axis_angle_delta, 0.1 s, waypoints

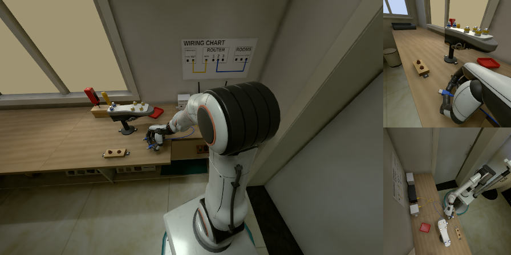R 526 144 806, -14 48 -87, 96 27 -1, 0, tips 25 51 154, 26 82 156, 9 63 89, -14 60 80, -31 59 72. Base. Camera 15 122 1424, 64 -30 -71, -42 -91 0

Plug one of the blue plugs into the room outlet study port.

position: -0.1 0.0 -0.1; rotation: -0.95 -0.11 0.28 0.4; thumb: 0.1 0.8 -0.3; index: 0.1 -0.8 -0.4; middle: 0.0 0.1 -0.1; ring: 0.0 0.2 -0.1; little: 0.1 -0.1 0.0
base: 0.0 0.1 0.0
